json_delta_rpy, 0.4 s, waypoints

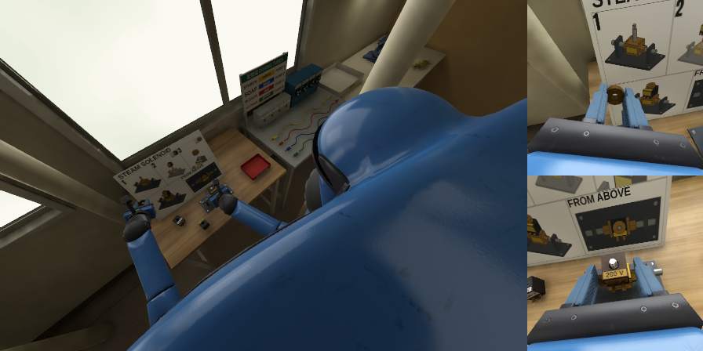R 549 -137 93, 82 0 -58, 0 -100 0, 58. L 662 134 179, 83 -11 -55, -28 -93 -23, 27. Base. Camera 80 -47 906, 38 -36 -85, -69 -72 0

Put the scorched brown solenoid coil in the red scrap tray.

{"right": {"position": {"x": 1.1, "y": 0.0, "z": -0.3}, "rotation": {"roll": 0.2, "pitch": 0.1, "yaw": -0.6}, "grip": 0.00}, "left": {"position": {"x": -0.1, "y": -0.2, "z": 0.5}, "grip": 0.00}}
